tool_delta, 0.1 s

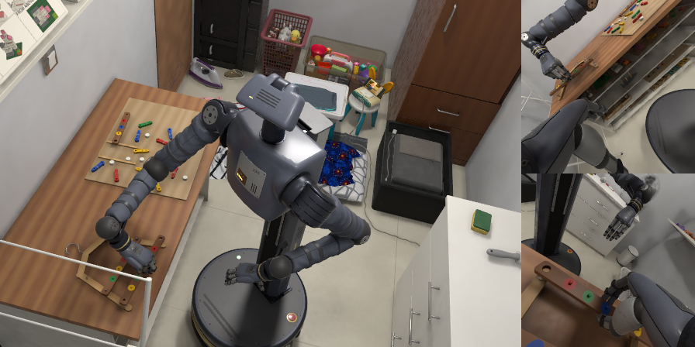R -228 1561 919, 1 100 0, 95 -1 -31, 21, tips 15 28 125, 23 64 125, 7 64 125, -10 43 56, -22 42 51. L 128 1587 898, 0 100 0, 94 0 -35, 96, tips 15 12 123, 21 -106 124, 4 -106 125, -13 -107 122, -28 -104 102. Base. Camera 1622, 8 74 66, 99 -11 0

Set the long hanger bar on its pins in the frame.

R500500504500500499485t501514497i499493498m499493498r500500500l500500500 L500500500 B500500500
